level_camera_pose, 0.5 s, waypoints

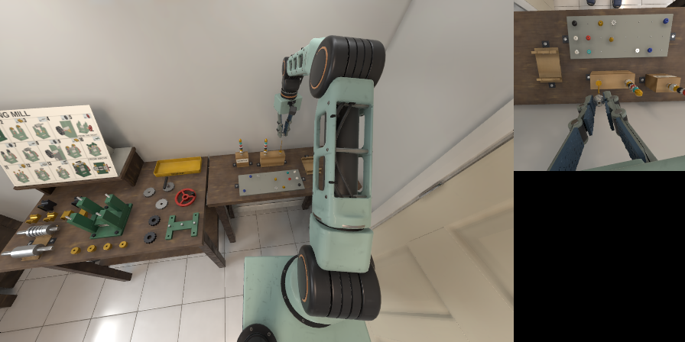R 123 524 647, -1 100 1, -93 0 -36, 18. Base. Camera 734, 0 79 62, 100 0 0
R531631412499600501407500464018 B500500500

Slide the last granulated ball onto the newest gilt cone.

R531644411499600501407500464015
